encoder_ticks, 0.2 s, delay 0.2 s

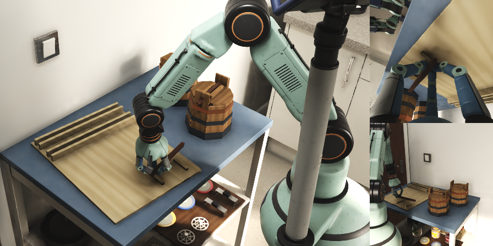R joints -35 30 113 -24 38 46, 375 210 67, 5 -20 -98, 99 14 2, 8, tips 0 -17 146, 7 6 144, -7 6 144. Torso joints 303. Base. Camera -325 1044 1079, 47 -64 -61, -77 -63 7
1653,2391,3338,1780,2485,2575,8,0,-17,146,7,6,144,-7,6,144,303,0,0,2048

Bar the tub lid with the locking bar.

1768,2328,3319,1807,2433,2461,0,0,-3,140,7,-3,141,-7,-3,142,303,0,0,2048
